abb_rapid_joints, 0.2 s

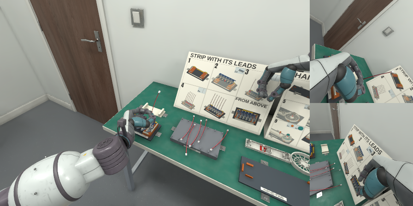R joints 91 59 -39 93 84 -84 13, 764 -380 197, -24 20 -95, 94 31 -17, 14, tips 21 40 153, 30 75 154, 6 75 154. L joints 57 45 -49 129 -13 -56 154, 711 66 105, 62 -76 -17, -75 -65 16, 0, tips 24 -49 133, 28 -64 135, 9 -54 85. Torso joints 368. Base. Camera 242 9 530, 79 8 -61, 10 -100 0
T_ROB_R: MoveAbsJ [90.7,59.4,-39.3,93.0,84.2,-84.1,12.9], vmax, fine, tool0;
T_ROB_R: g_MoveTo 14.5;
T_ROB_R: Set_thumb [21.4,40.2,153.5];
T_ROB_R: Set_index [29.8,75.0,154.2];
T_ROB_R: Set_middle [5.9,75.1,154.3];
T_ROB_L: MoveAbsJ [57.1,45.4,-49.2,129.2,-12.7,-56.1,154.1], vmax, fine, tool0;
T_ROB_L: g_MoveTo 0.0;
T_ROB_L: Set_thumb [24.2,-49.3,132.7];
T_ROB_L: Set_index [28.2,-64.4,135.1];
T_ROB_L: Set_middle [8.7,-54.2,85.3];
Set_torso [367.8];
Set_base [0.0,0.0,0.0];

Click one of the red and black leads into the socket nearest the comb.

T_ROB_R: MoveAbsJ [90.7,59.4,-39.3,93.0,84.1,-84.0,12.9], vmax, fine, tool0;
T_ROB_R: g_MoveTo 14.2;
T_ROB_R: Set_thumb [21.6,40.2,153.5];
T_ROB_R: Set_index [29.7,75.9,154.6];
T_ROB_R: Set_middle [5.9,74.7,154.6];
T_ROB_L: MoveAbsJ [51.4,34.7,-44.3,129.6,-20.9,-69.4,150.6], vmax, fine, tool0;
T_ROB_L: Set_thumb [25.1,-51.5,131.2];
T_ROB_L: Set_index [28.7,-61.5,133.5];
T_ROB_L: Set_middle [8.6,-54.2,85.2];
Set_base [-0.1,0.3,0.0];
